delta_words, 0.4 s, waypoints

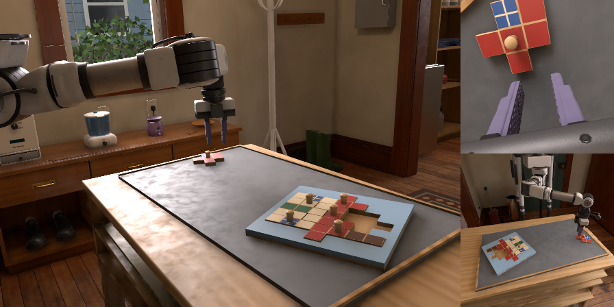R -55 297 1154, 0 100 0, 97 0 22, 32. Base. Camera 382, -1 28 96, 100 5 0

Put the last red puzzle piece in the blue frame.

R left 30 down 13 away 38 cw 2 B500500500
